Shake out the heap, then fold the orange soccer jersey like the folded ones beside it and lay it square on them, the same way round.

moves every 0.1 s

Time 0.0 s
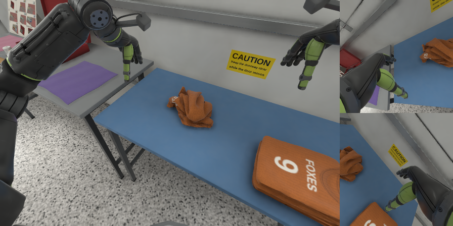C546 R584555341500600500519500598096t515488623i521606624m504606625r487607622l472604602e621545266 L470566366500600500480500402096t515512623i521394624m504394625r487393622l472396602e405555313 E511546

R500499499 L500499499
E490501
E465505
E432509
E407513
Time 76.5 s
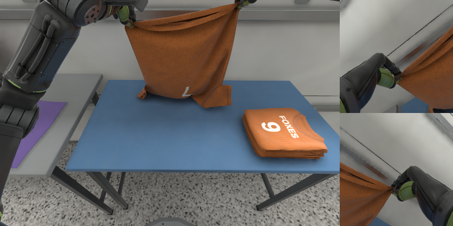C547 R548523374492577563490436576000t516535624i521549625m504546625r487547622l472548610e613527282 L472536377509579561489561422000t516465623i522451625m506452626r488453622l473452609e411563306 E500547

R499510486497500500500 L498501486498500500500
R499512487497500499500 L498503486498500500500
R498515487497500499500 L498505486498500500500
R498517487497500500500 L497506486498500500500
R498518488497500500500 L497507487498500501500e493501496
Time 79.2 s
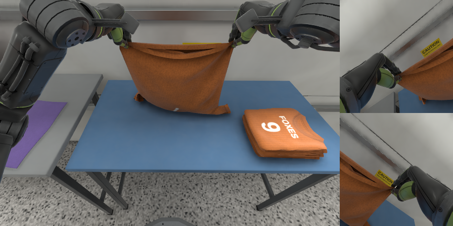C547 R546544360493585552487447584000t517535624i521549625m504546624r487547622l472548610e618533278 L470545362509585552486553416000t516465623i522451625m506452626r488453622l473452609e405566302 E500547

R498518480492496499500 L497517478492504502500
R497518480492496498500 L496517479492504502500
R497519481492495498500 L497518480492504501500
R498519482492496498500 L497519481492504501500
R498519482492496498500 L497519481492504502500
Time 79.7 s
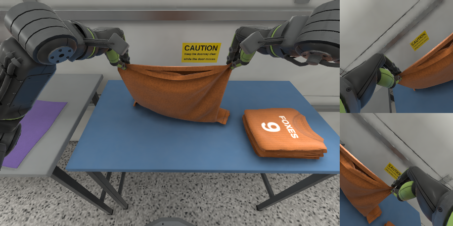C547 R545555350492592539479461590000t517535624i521549625m504546624r487547622l472548610e621536275 L468556351509592539478540411000t516465623i522451625m506452626r488453622l473452609e400570299 E500547

R498519481493496498500 L497518481492504502500
R497520481493496498500 L498519480492504502500
R497521482492496498500 L498520481492504502500
R498521483492496498500 L497520482492504502500
R498520483492496498500e503500495 L497520482492504502500
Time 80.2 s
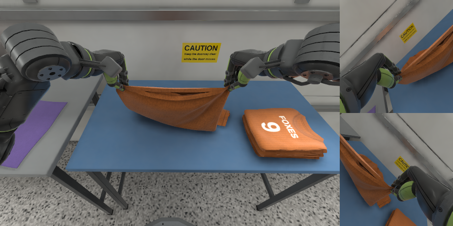C547 R544567340493597525471474592000t517535624i521549625m504546624r487547622l472548610e623538273 L467567340508597524470526408000t516465623i522451625m506452626r488453622l473452609e396574294 E500547

R497520483493496498500e503501496 L498520482492504503500
R497521482493496498500 L498521482492504503500
R498522482492496497500 L498521483493504503500
R498522483492496497500 L498522483493504503500
R497522484493496497500 L498522483493504503500
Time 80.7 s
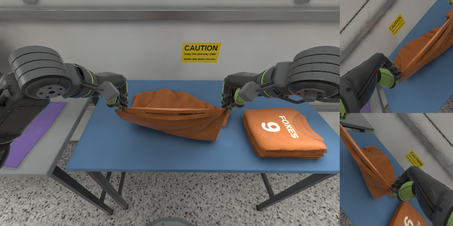C547 R543580330496599511464489592000t517535624i521549625m504545624r487547622l472548610e624540272 L466580331504599510462511408000t516465623i522451625m506452626r488453622l473452609e393578290 E500547

R497523484493496497500 L498523483492504503500e493505491
R497523483493496497500 L498523483492504503500
R497523484493496497500 L498523484493504503500
R497524484493496497500 L499524484493504503500
R498524484493496496500 L499524484493504503500
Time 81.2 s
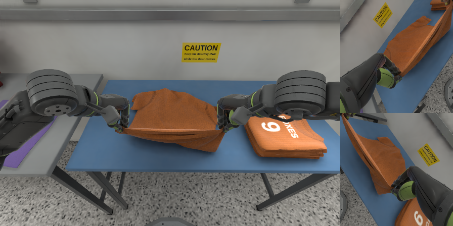C547 R541593322501600497456503590000t517535624i521549625m504545624r487547622l472548610e624543274 L465593322499600496455496411000t516465623i522451625m506452626r488453622l473452609e390581285 E500547

R498524484493496496500 L498524484493504503500
R497525485493496497500e497503506 L498525485493504504500
R497525485493496497500 L499526485493504504500
R498523486494497496500 L499524486494503504500
R498514490496498497500 L499514491496502502500
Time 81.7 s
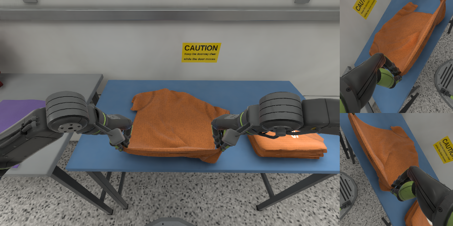C547 R541606313508599485451517586000t517535624i521549625m504545624r487547622l472548610e622546277 L464606314491598485450482415000t516465623i522451625m506452626r488453622l473452609e389586281 E500547

R499504496
hold
hold
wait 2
R500499500 L500500500
hold
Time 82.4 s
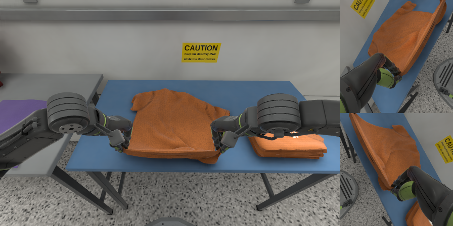C547 R540606313509598485451517585000t517535624i521549625m504545624r487547622l472548610e621546278 L464607314491598484450482415000t516465623i522451625m506452626r488453622l473452609e389586280 E500547

hold
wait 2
R500503494498500499500 L500503497
R500507488497500498500 L500506495499500501500
R499509485496500498500 L500508494
R499509485495500498500 L501508494499500501500
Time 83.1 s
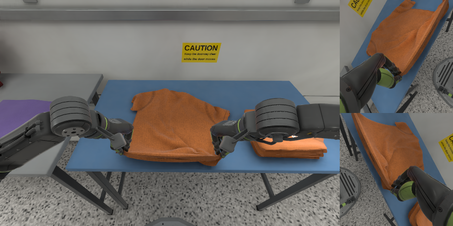C547 R540609310511598481451522585000t517535624i521549625m504545624r487547622l472548610e621547279 L464609312490598483450481415000t516465623i522451625m506452626r488453622l473452609e389587279 E500547

R499509485495500497500 L500508494499500501500
R499508485496500497500 L500508494499500501500
R498508486496500498500 L500508494499500501500
R499508486496500498500 L501507494499500501500
R499509485496500497500 L501507494498500501500
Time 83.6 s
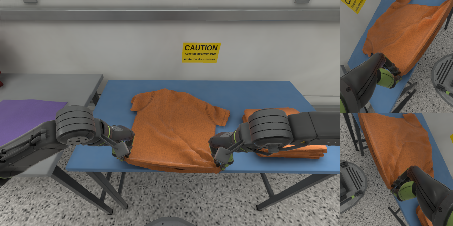C547 R540614302515595473453531583000t517535624i521549625m504545624r487547622l472548610e619548281 L464614309489598481451478416000t516465623i522451625m506452626r488453622l473452609e389589278 E500547

R499509485495500497500 L500508494
R499509486495500497500 L500508494499500501500
R499508486496500498500 L500508494499500501500
R499508485496500498500e495500506 L501508494
R499508486496500498500 L501507494499500501500
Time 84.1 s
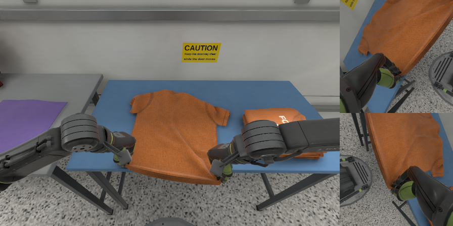C547 R540619294519592465455540580000t517535624i521549625m504545624r487547622l472548610e617550285 L464619306487597479451475416000t516465623i522451625m506452626r488453622l473452609e389591276 E500547

R499504492 L500504496
R500501497499500499500
hold
hold
hold
R500499499t502532484i497481490m501494496r500502500l500502500 L500499499t503468484i497519490m499509494r500498500l499498501
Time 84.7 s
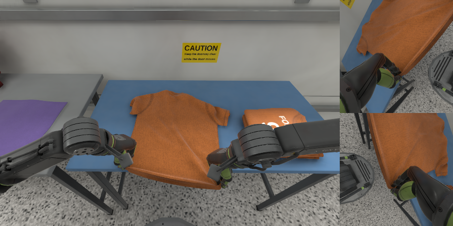C547 R540621292521591463455542579000t517535624i521549625m504545624r487547622l472548610e616550286 L464620306487597478451475416000t516465623i522451625m506452626r488453622l473452609e389592276 E500547

R500499498t500516494i499498498m500506500r499510501l498511501 L500499498t501484494i499501499m499497498r499490501l498492501
Rt498497500i500514500m499521503r499515500l498518501 L500499497t499504500i499486500m500483499r500485500l498481501
Rt498489501i500519500m499522501r500517500l500518500 Lt499512501i499482500m501482500r498478501l500479500
Rt498485502i499518499m499520500l501511499 Lt498516502i499481500m501485499r501486500l501486499
Rt499489501i499511500m500509499r501509500l501506499 L500499499i500489499m501490500r501492499l501493499
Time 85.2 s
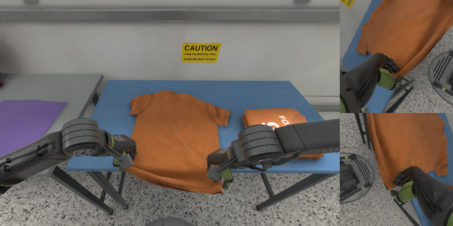C547 R540621291521591463455542579024t515528624i521567625m504567625r487565622l471568610e616550286 L464620305487597478451475417024t515473624i521433626m503435625r486432623l472430610e389592275 E500547

Rt500496500i500503500m500502500l501504499 Lt500503501i500497500m501495501r501498499l501498500
L500499499m500498501
R501496500t500501500 L498497499
R503493500 L496493500499500500500t500499500
R506488501499500500500 L493488502m500501500
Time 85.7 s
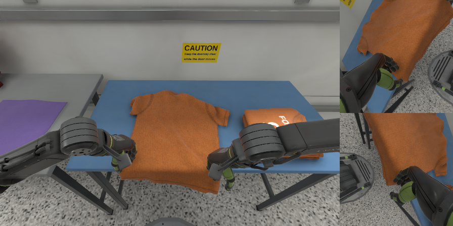C547 R540619291521591463455542579030t515524624i521570625m504569625r488570622l472572609e616550285 L463619305487597478451474417031t515476625i521430626m504430626r488430622l472428610e388591275 E500547

R508484503499500499500 L491485503499500500500
R509483504499500499500 L490484503499500500500
R510483505 L489484503499500500500
R510484508 L488485506
R510485510501499501500 L488487509501501500500
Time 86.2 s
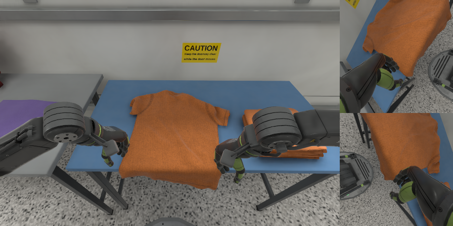C547 R545611294521590462455543578030t515525624i521570625m504569625r488570622l472572609e620546279 L458611307487596476451473417030t515476625i521430626m504431625r488430622l472428610e385585275 E500547

R510486514503498501500 L487487513502502499500
R510486518504498502500 L486487517503502498500
R511485523505497503500 L485487521504503498500
R512485527506497504500 L484488525504503497500
R512485531508496505500 L483487530505504496500
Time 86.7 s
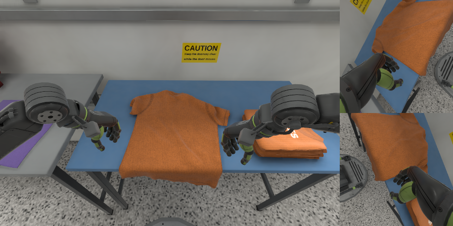C547 R551603306518594470450535579030t515525624i521570625m504569625r488570622l472572609e625545272 L450604318489598482447479418030t515476625i521430626m504431625r488430622l472428610e380580272 E500547

R512486533509495506500 L482488533506504496500
R513486536510495507500 L482488535507505496500
R514486540510495507500e504501491 L480488538508505495500
R514485543511495508500e503499493 L479488541508505494500
R513486541511495508500 L480489540508505495500
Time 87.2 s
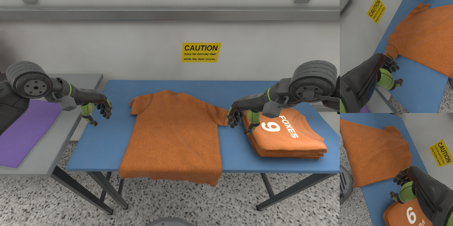C547 R558596327508599489439513578030t515525624i521570625m504569625r488570622l472572609e628545266 L440598339497600495438494422030t515476625i521430626m504431625r488430622l472428610e379578272 E500547

R509491526507496505500 L487493525505504497500
hold
R500498500 L500499499501500500500
hold
R500499499
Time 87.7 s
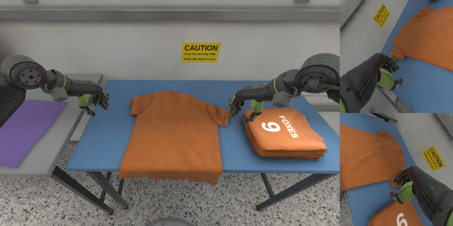C547 R560594334504600495436506577030t515525624i521570625m504569625r488570622l472572609e628546266 L437597345500600500435500424030t515476625i521430626m504431625r487430622l472428610e380578273 E500547

hold
hold
R500500510501503500500 L504503506500497501500
R500501521501507500500 L508506513501494502500
R501502525500508499500 L509508516501493502500
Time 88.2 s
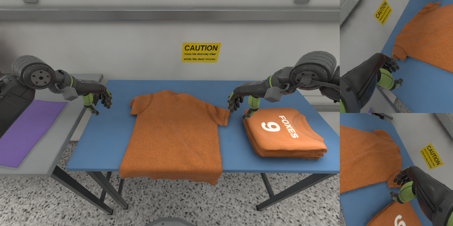C547 R560595341503600496441506581030t515525624i521570625m504569625r488570622l472572609e626546269 L439599349498600500440499420030t515476625i521430626m504431625r487430622l472428610e382580275 E500547

R501503523500507499500 L509508516501493502500
R501504521501507499500 L509508515501493502500
R502505520501507499500 L509508515501493502500
R502506518501507499500 L508507515501492503500
R502506517501507499500 L508508515500492503500
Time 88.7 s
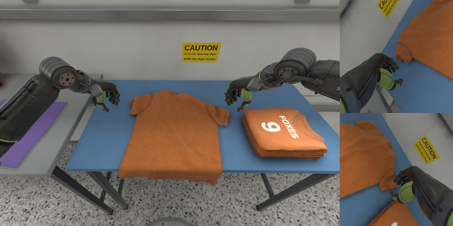C547 R561598352505600495452506588030t515525624i521570625m504569625r488570622l472572609e622546277 L444604358494600500452497413030t515476625i521430626m504431625r487430622l472428610e389583282 E500547

R502506515501507499500 L509508515500493502500
R502507513501506499500 L509508516501493502500
R502509511501506499500 L508508516501493502500
R503510510501506499500 L508508515501493502500
R503512510501506498500 L509508515500493503500
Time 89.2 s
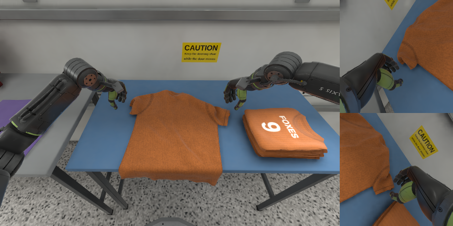C547 R563603359506600496463506593030t515525624i521570625m504569625r488570622l472572609e619547281 L449609367490600499464496407030t515476625i521430626m504431625r487430622l473428610e397585289 E500547

R503513509500506498500e494500508 L509508516500493503500
R503516508500506499500 L508508516500493502500
R503517507501505499500 L508508515500493502500
R503518505501505499500 L509508515500493503500
R504517504501505499500 L508507514500494503500
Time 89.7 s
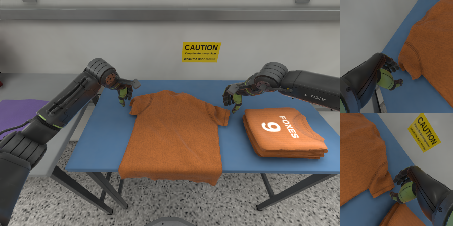C547 R565612363508600495473507596030t515525624i521570625m504569625r488570622l472572609e616549285 L453613376485599497477493403030t515476625i521430626m504431625r487430622l473428610e406585296 E500547

R502511502 L505503509501496501500
hold
R499498498
hold
R500498499500501500500
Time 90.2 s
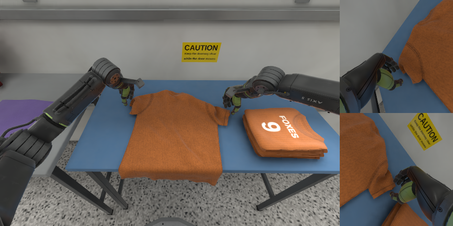C547 R565614363508600496475506597030t515525624i521570625m504569625r488570622l472572609e616550285 L454614377485599497479494402030t515476625i521430626m504431625r487430622l472428610e409586298 E500547

R500499500
R499502500 L499503499
R499507498 L499508498
R500510497 L499511498
R500511498 L499511498499500500500
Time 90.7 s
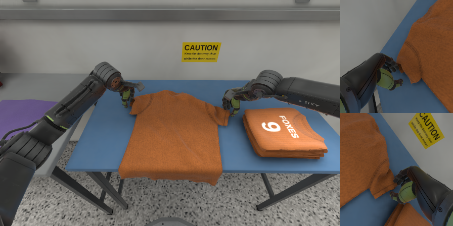C547 R565618363508600496475506597030t515525624i521570625m504569625r488570622l472572609e616551285 L454618377485599497479494402030t515476625i521430626m504431625r487430622l472428610e409587297 E500547

R500512498 L499512498
R499512498499500499500 L500512498500501500500
R499509498 L499509499
R500503499500500500500 L499504499
hold
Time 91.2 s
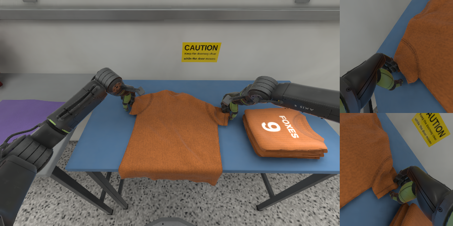C547 R565623363509599495475507597030t515525624i521570625m504569625r488570622l472572609e615553286 L454622377485599497478494403030t515476625i521431625m504431625r487430622l472428610e409589296 E500547

R500499499 Li501500500
hold
Ri499499500
hold
hold
R500500499
Ri500500501
R500501499 Li500499500
hold
Ri501501500
L499501499
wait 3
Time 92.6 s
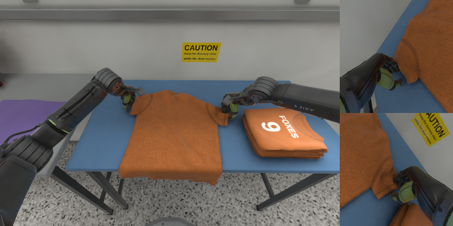C547 R565623363509600495475507597029t515525624i521569626m504569625r488570622l472572609e615553286 L454622377485599497478494403030t515476625i521431625m504431625r487430622l472428610e409589296 E500547

R501501500i500502500 L495501499499501501500
R502501501 L491501499499503501500
R502501503 L488501500499504500500
R502501503 L488500501499504500500
R501501504 L489500501500503500500
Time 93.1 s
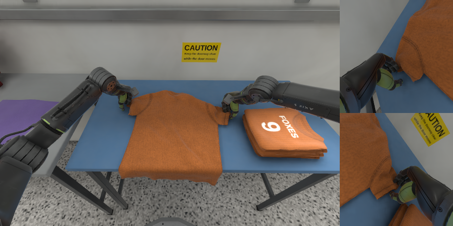C547 R566623365509600495475507597029t515525624i521568625m504569625r488570622l472572609e615554286 L449622378484599497473493404030t515476625i521431625m504431625r487430622l472428610e407588295 E500547

R501501504 L490500501500503500500i499499501
R501501504 L490500502500504500500
R500501505i500503501 L490500503499504500500
R499501505 L490500503499503501500i500499500
R500501505 L491500503500503501500
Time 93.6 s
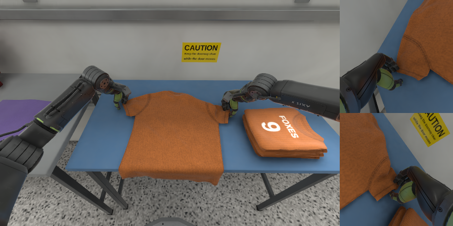C547 R566623368509600495475507597029t515525624i521568625m504569625r488570622l472572609e614554288 L444622379484599498467492406030t515476625i520431626m504431625r487430622l472428610e404587294 E500547

R500501506 L491500503500503500500
R499502506i500504501 L491500504500503500500
R498502507 L491500505500503500500
R498501507 L492499506500503500500
R497501508 L492499507500503500500i501498500
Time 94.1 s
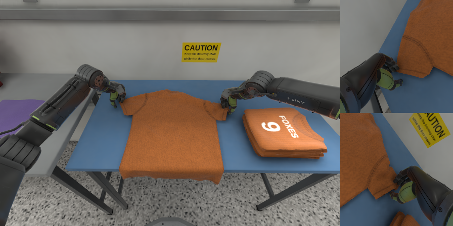C547 R566623372508600495475507597029t515525624i521568625m504569625r488570622l472572609e612554291 L440622382484599499461492408030t515476625i521431625m504431625r487430622l472428610e404586294 E500547

R497502508i500505500 L493500508500503500500
R496502509 L493500508500503500500
R497501508 L494499507
R497501505i500505501 L496499504500501500500
hold
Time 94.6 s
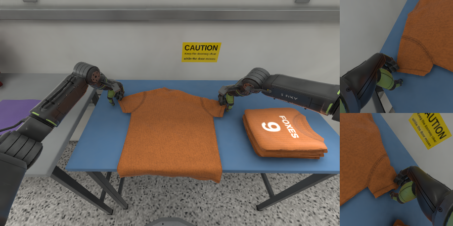C547 R565623376509600495475507597030t515525624i521570625m504569625r488570622l472572609e608554293 L437622386484599499457492410030t515476625i522431625m504431625r487430622l472428610e405584296 E500547

hold
Li499499501
L500500500
Ri501503501
hold
